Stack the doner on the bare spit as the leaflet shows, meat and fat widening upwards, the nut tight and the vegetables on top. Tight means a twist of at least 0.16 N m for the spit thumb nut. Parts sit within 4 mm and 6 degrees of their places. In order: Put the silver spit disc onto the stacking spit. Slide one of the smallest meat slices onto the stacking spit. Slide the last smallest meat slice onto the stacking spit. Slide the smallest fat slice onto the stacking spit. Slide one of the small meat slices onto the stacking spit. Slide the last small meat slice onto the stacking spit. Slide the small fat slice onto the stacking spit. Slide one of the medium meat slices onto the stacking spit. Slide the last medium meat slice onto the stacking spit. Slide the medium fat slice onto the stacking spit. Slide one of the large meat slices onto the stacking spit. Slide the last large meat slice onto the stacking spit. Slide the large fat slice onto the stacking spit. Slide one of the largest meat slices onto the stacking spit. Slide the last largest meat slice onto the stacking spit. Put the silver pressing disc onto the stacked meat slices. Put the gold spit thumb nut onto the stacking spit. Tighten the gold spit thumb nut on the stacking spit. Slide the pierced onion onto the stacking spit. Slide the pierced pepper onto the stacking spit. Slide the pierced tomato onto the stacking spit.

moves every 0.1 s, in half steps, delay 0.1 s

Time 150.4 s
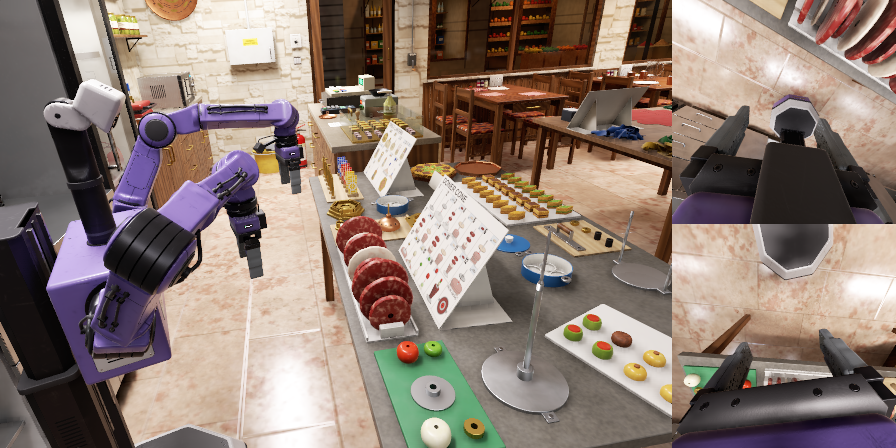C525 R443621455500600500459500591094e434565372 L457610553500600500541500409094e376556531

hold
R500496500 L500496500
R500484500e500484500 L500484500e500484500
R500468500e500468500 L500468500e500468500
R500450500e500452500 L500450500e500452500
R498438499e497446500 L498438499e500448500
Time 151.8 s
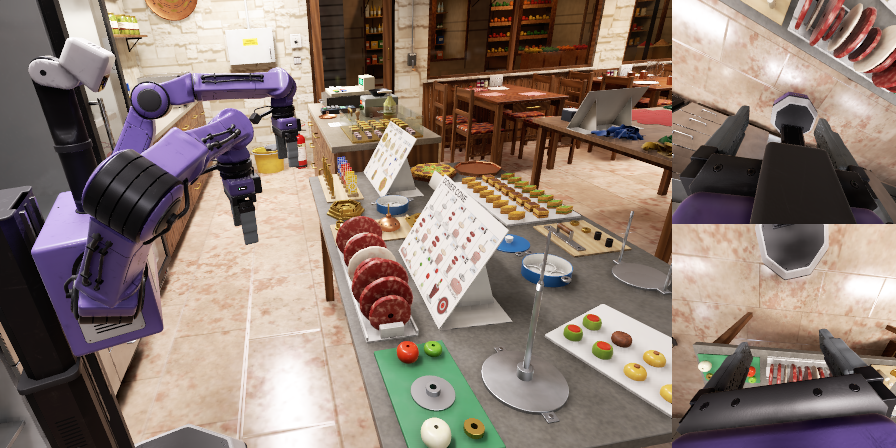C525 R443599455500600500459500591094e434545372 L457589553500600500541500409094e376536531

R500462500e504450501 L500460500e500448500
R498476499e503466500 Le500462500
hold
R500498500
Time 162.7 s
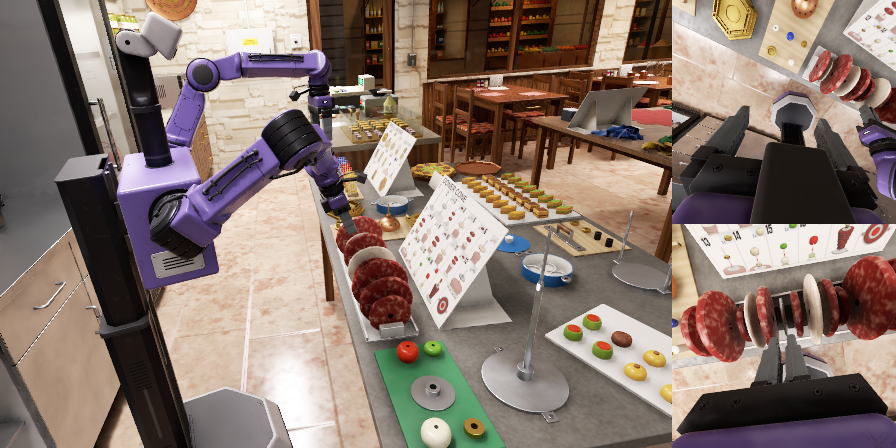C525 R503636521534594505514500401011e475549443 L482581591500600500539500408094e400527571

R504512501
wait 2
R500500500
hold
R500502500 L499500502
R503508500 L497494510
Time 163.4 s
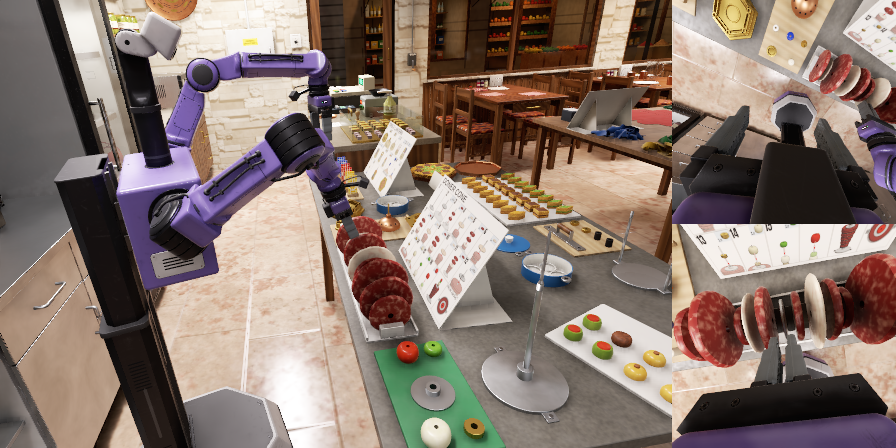C525 R503638521534594505514500401011e476550444 L482581590500600500539500408094e400527571

R507518500 L495488524
R513534502 L493476547
R519550501 L491466570
R523564502 L488456591
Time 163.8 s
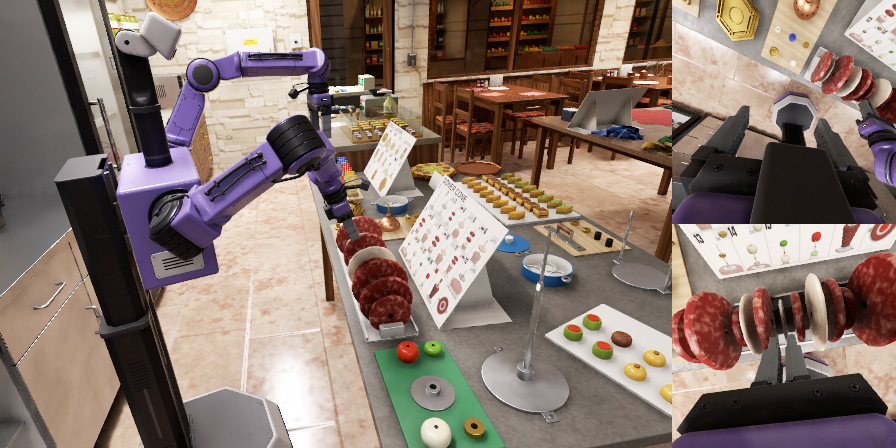C525 R504640521534594505514500401011e477551444 L481579594500600500538500408094e400527572

R525572503 L485450601
R526570505 L487450599
R522564504 L487454592
R519550501 L490466572
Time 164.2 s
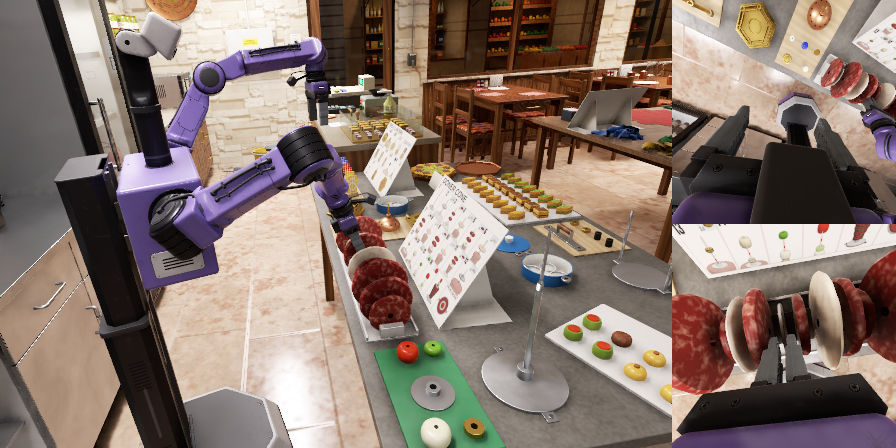C525 R509652522534594505514500401011e480557448 L479571610500600500538500408094e402530580

R512536501 L492476548
R507520500 L495488524
hold
hold
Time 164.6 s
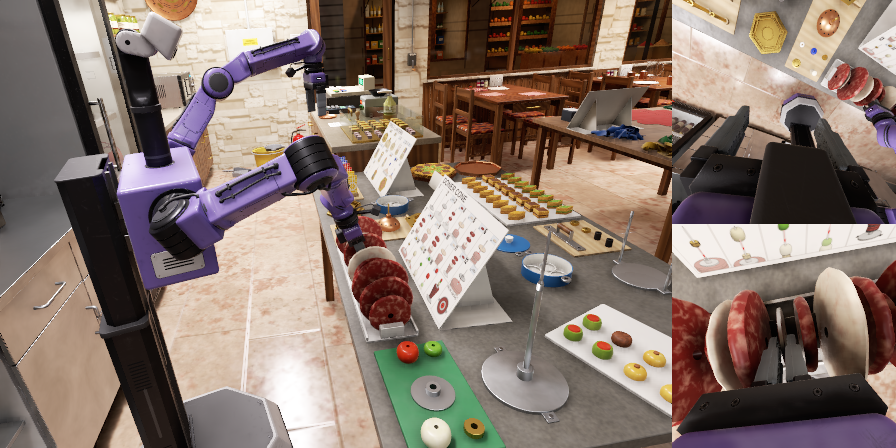C525 R511659522534594505514500401011e482562450 L478566620500600500538500408094e405535584

R500500500500500500489
hold
R500500500
hold
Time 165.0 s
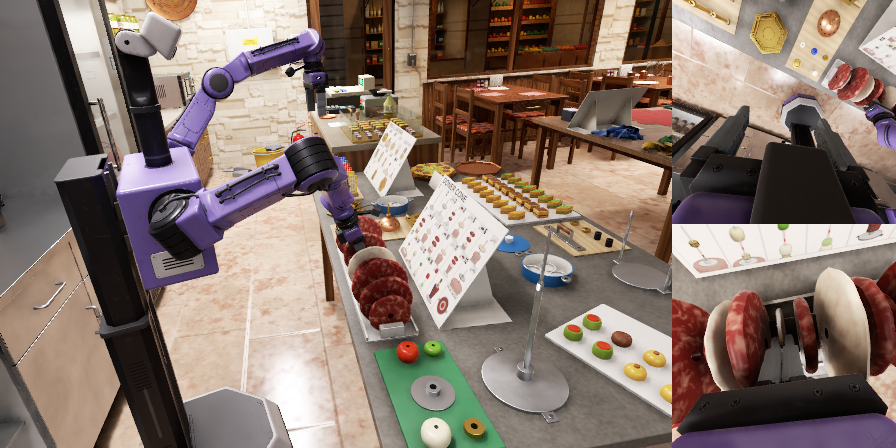C525 R511660522534594505514500401005e482562450 L478566620500600500539500408094e405535584

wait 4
L500498500
hold
hold
L501500498
hold
hold
R500486500
R500468500
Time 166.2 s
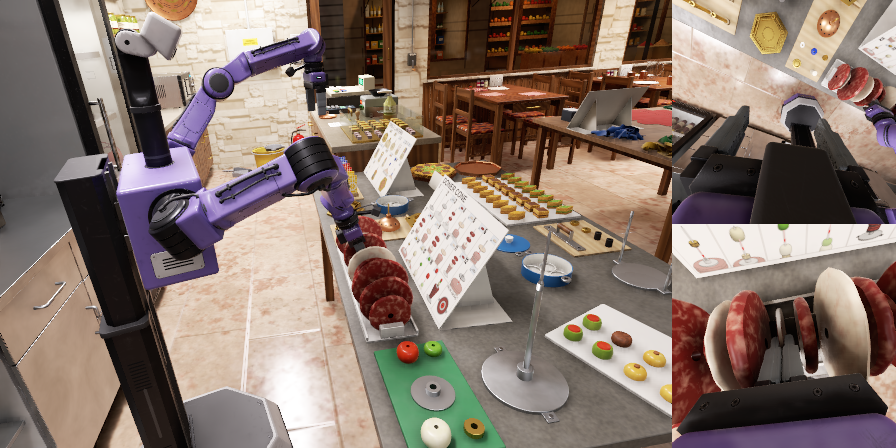C525 R511659522534594505514500401005e482562450 L478566620500600500539500408094e406535584

R502436501
R503410500
R504384501
R507370500
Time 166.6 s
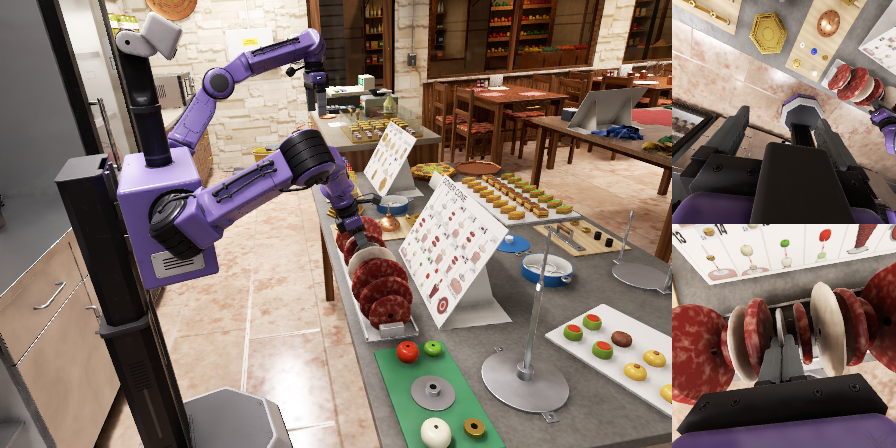C525 R512649522534594505514500401005e481558448 L478566620500600500539500408094e406535584

R510364500498498499500
R514364495497498498500
R526378472488494493500
R542394446478490489500
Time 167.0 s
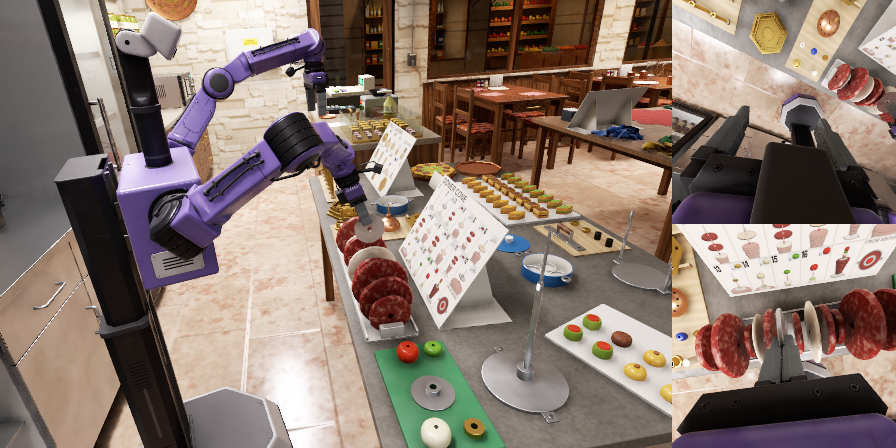C525 R514623521535594504516498401005e474547442 L478566620500600500539500408094e406535584

R555420419469486485500e463454480
R563438405463484483500
R565450398460482480500
R567452398460480480500
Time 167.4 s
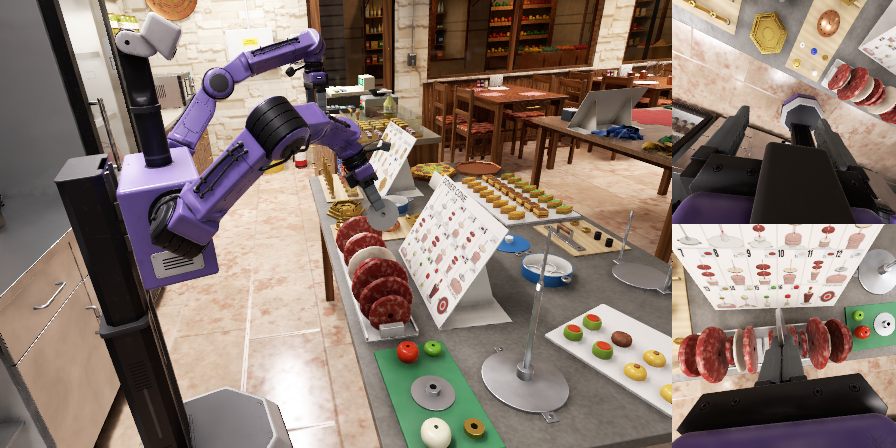C525 R523612509542590492522481404005e470541439 L478566620500600500539500408094e406535584

R567454398460480480500
R566452397460480480500
R566452397458482479500
R566452397458482479500
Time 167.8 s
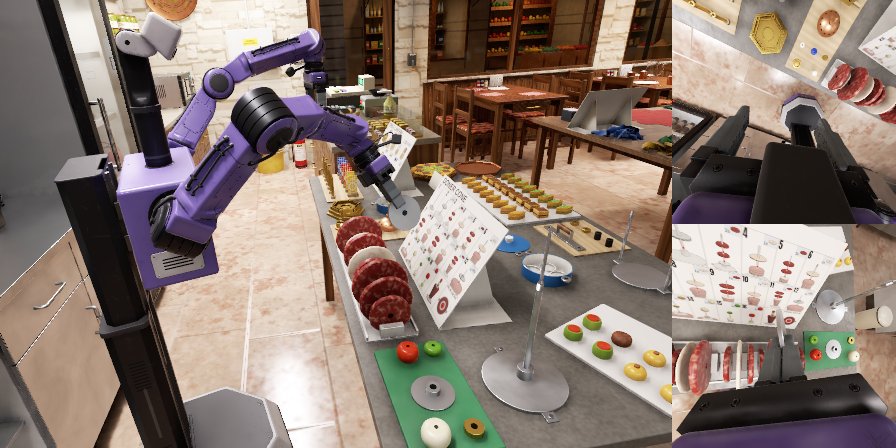C525 R534604492554581478530457415005e465537434 L478566620500600500539500408094e406535584

R567452398458482479500
R566452400458480479500
R566450400460480480500
R566450400460480480500
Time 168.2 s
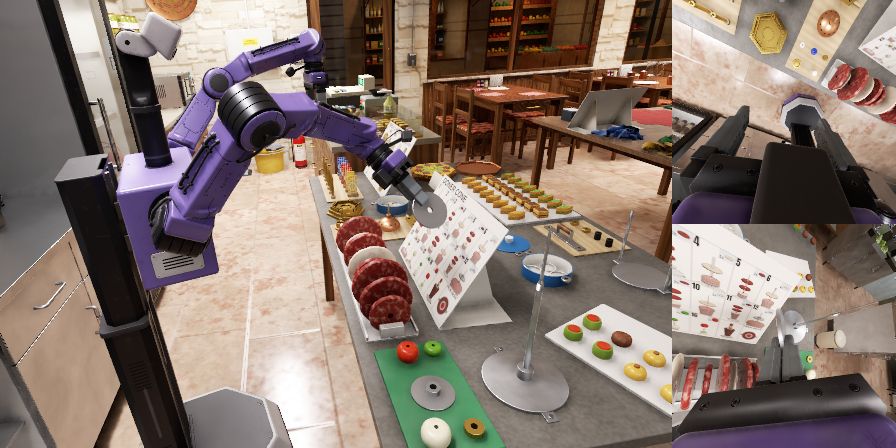C525 R545596474566567467532434432005e461534430 L478566620500600500539500408094e406535584

R566450400460480480500
R567450402458480479500e479490477
R565450404458480479500
R565448404459480478500
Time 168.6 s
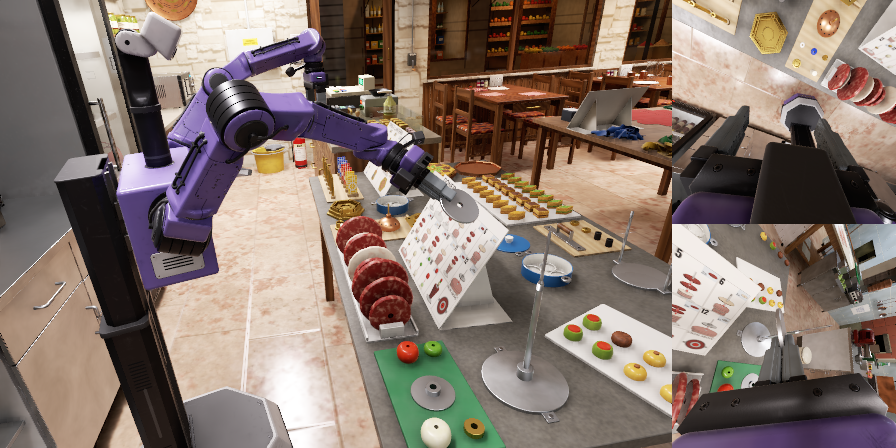C525 R557588458577551461531417453005e457533425 L478566620500600500539500408094e406535584

R566450400461482479500
R570454395463482480500
R573464390466484482500
R574474388469486485500
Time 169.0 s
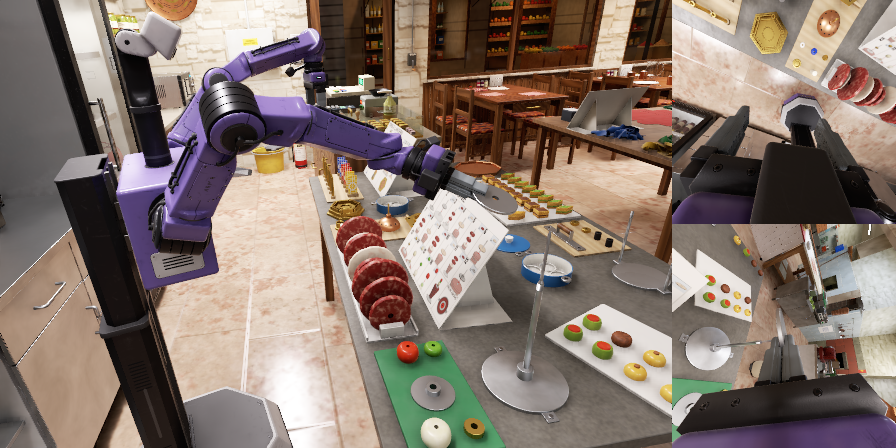C525 R570579438587530461523405478005e455533418 L478566620500600500539500408094e406535584

R573486390475488489500
R566498400480490490500
R548516424488492493500
R529530454
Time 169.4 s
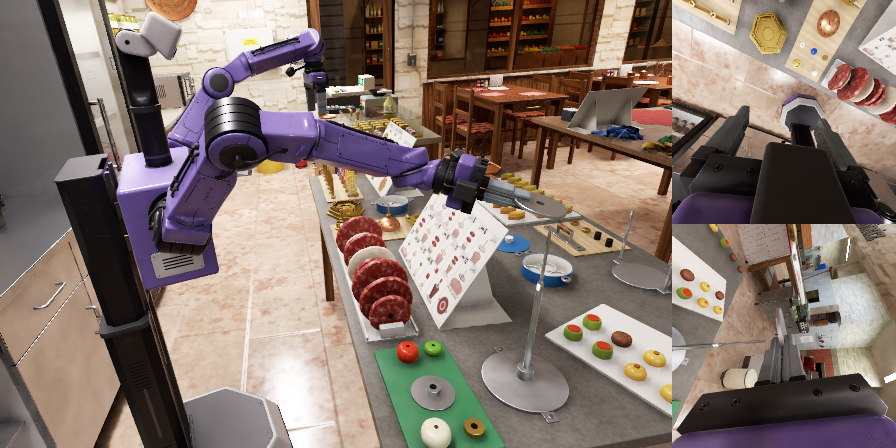C525 R581577423590521463519402490005e457537412 L478566620500600500539500408094e406535584

R513534479497498498500 L499500502
R504526495
R500514500
hold
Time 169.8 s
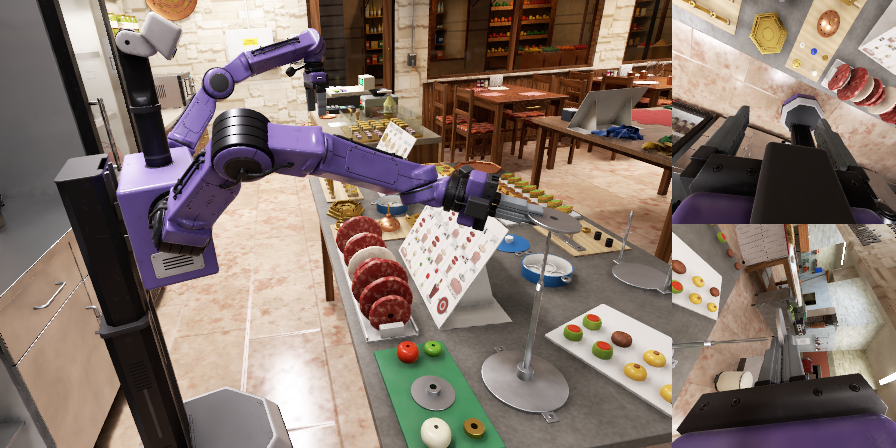C525 R583582418591519464518402493005e460541410 L478566620500600500539500408094e406535584

hold
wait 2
R499508502
R499522504
R499544504
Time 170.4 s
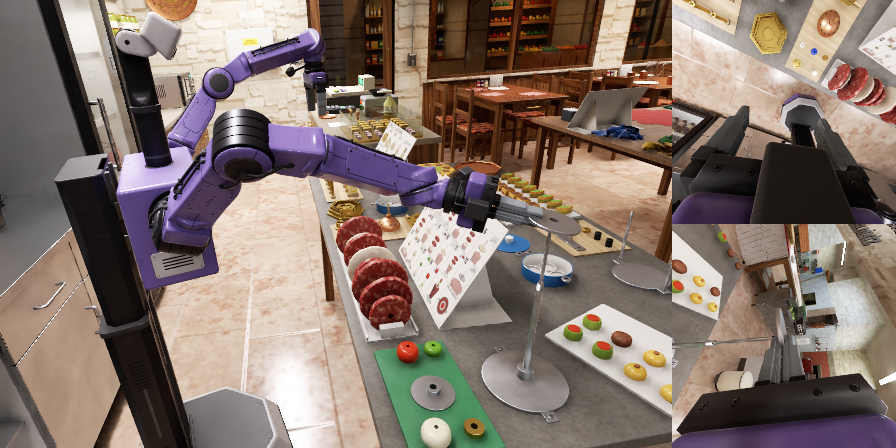C525 R583583419591519464518402493005e461542410 L478566620500600500539500408094e406535584

R500562503
R503588500
R504606498
R505618496
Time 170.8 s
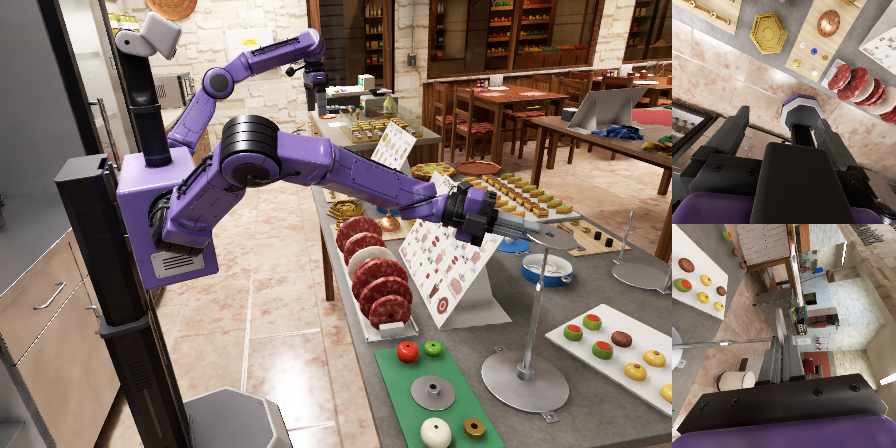C525 R583592419591519464518402493005e464545410 L478566620500600500539500408094e406535584

R502614497
R501592498
R501570498
R500552500
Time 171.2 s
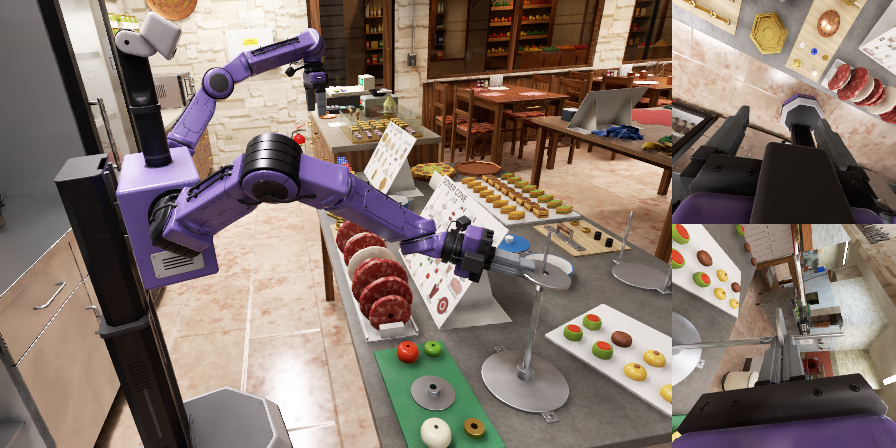C525 R584612419591519464517402493005e471553412 L478566620500600500539500408094e406535584

R500550497
R502572497499494502500
R500590497499488502500
R499616494499476502500
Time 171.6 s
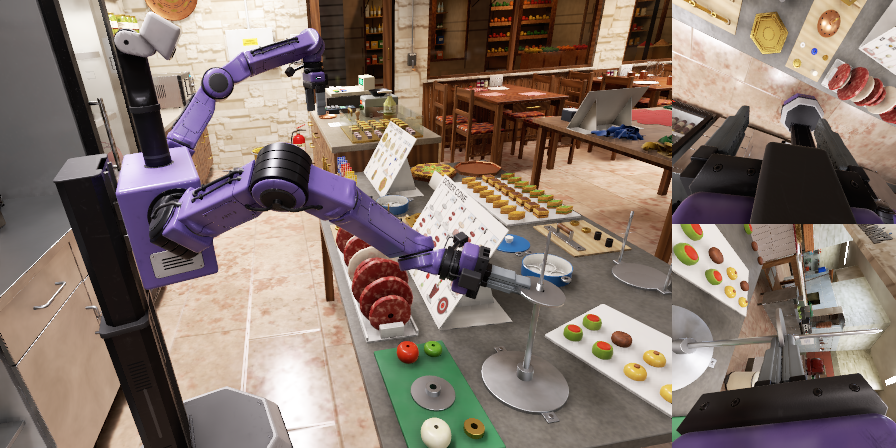C525 R583620419592519464517402493005e474557413 L477566620500600500539500408094e406535584

R500628493500468503500
R499638492502462501500
R500638493500460503500
R500626493500466503500
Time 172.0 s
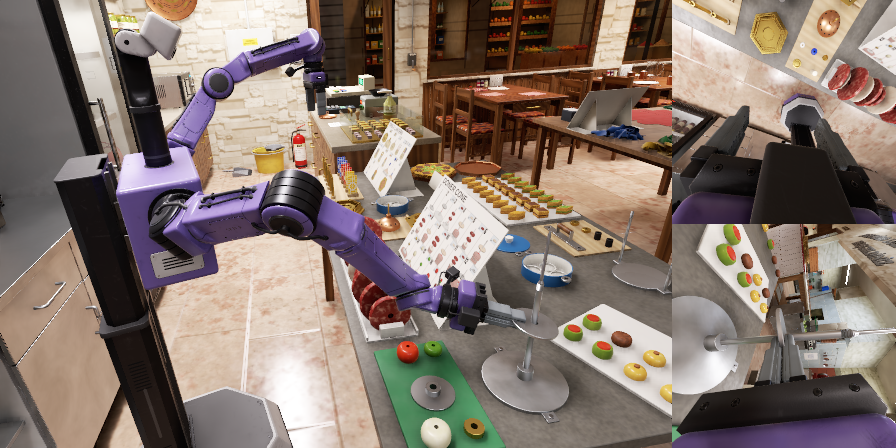C525 R583641418596519479519402496005e477569410 L478566620500600500538500408094e406535584

R500604493500472503500
R501576496
R501554498500492500514
R501532498500498500505
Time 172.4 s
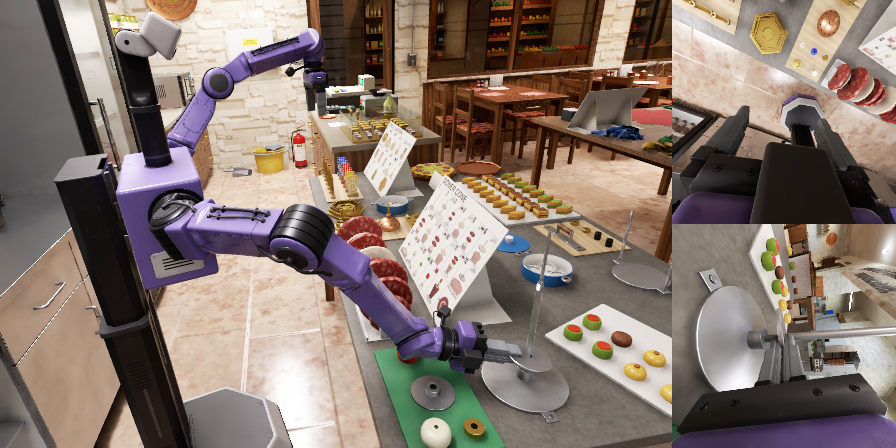C525 R583660417598521496521402499005e480582408 L478566620500600500539500408094e406535584

hold
hold
R499498502
hold
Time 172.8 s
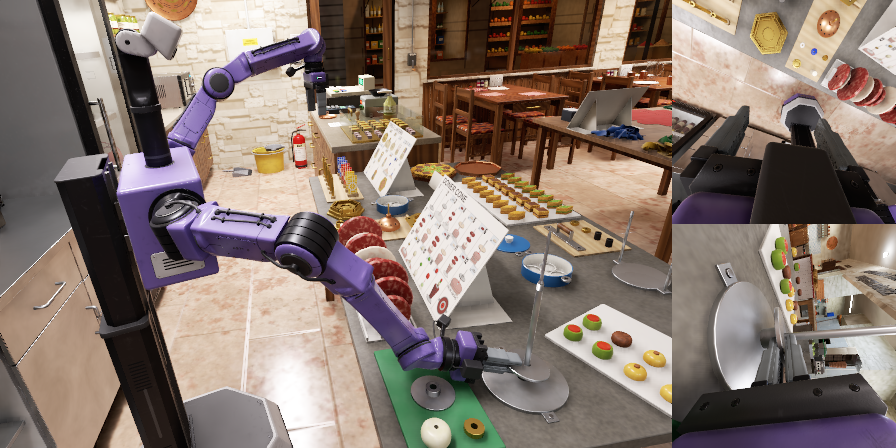C525 R583665417598521497521402500010e481585410 L478566620500600500539500408094e406535584

hold
hold
R486496502
R469492502
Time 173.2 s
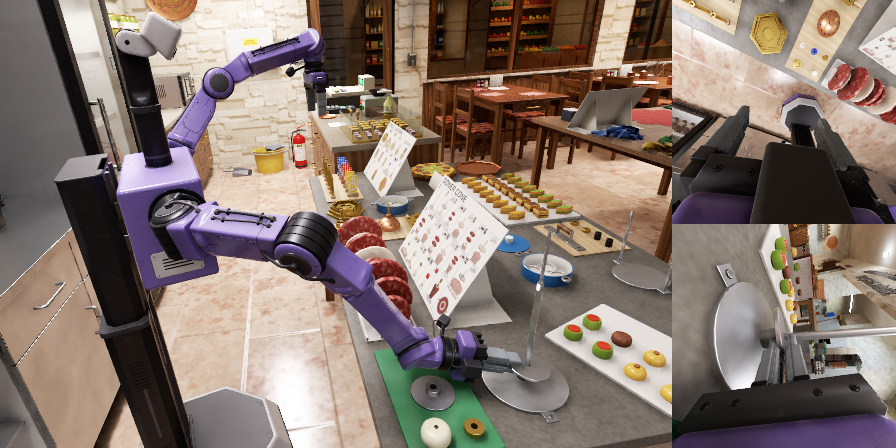C525 R583664417598521497521402500010e481585410 L478566620500600500538500408094e406535584

R450480503502502501500
R445464507504502501500
R452432515508504503500
R463404523511506505500
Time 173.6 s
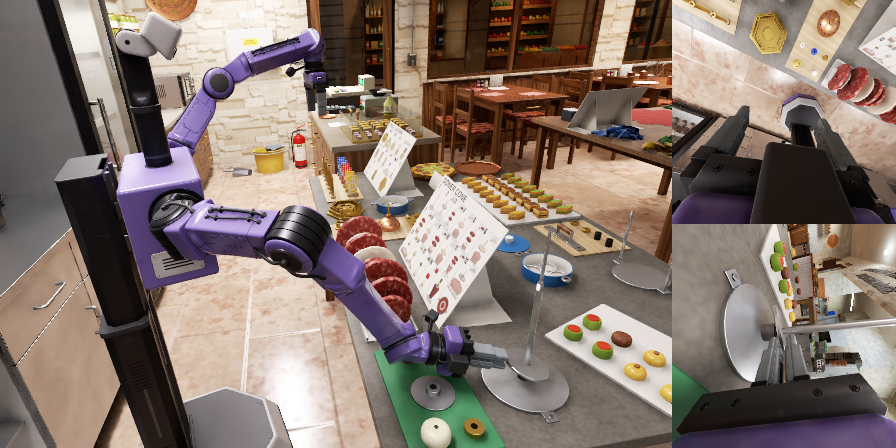C525 R575660418598521496521402498010e478580405 L478566620500600500539500408094e406535584

R472380529514510508500
R474372533517510510500
R470372538520512510500
R465376541523514512508
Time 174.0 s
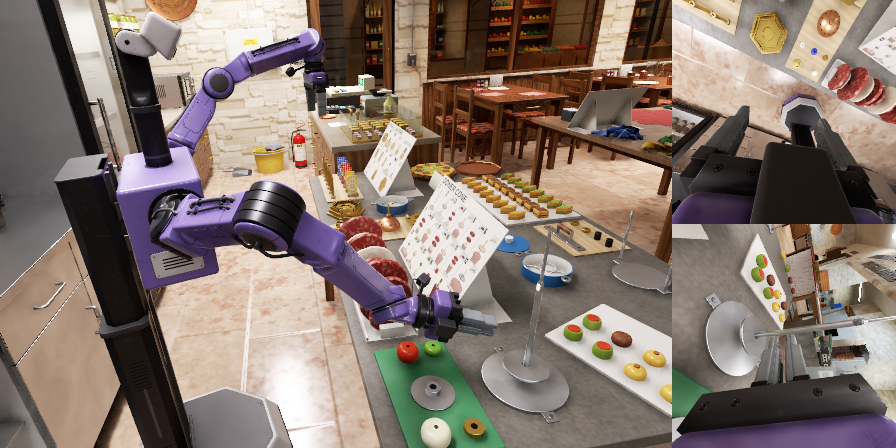C525 R570641423596527494526404489010e469566398 L478566620500600500539500408094e406535584

R451396551527518515500
R436420560533520516500
R423454568536522519500
R418480571537524520500
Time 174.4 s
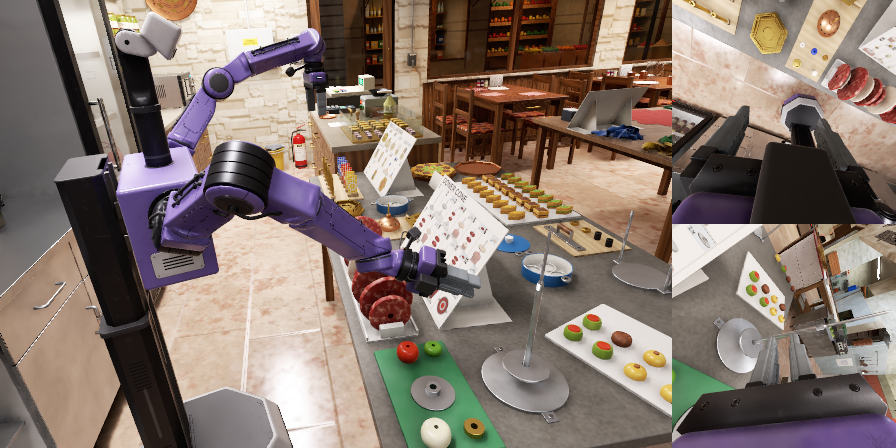C525 R559623433592537489532411467018e458548399 L478566620500600500539500408094e406535584

R415500572537524520500
R415508572537524520500e489474519
R415510572537524520500
R414510573539524521500
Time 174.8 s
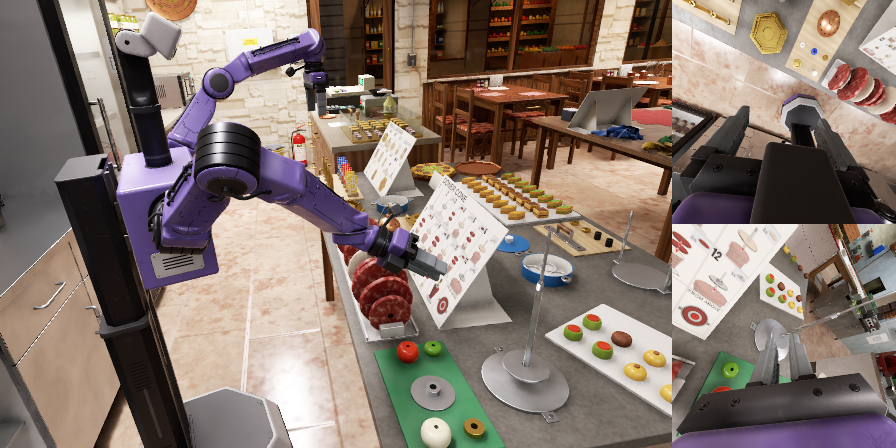C525 R546623443586549487536423447018e456544401 L478566620500600500539500408094e406535584

R413512575539524521500
R413512575539522521500
R413512575538522523500
R414510576538522523500
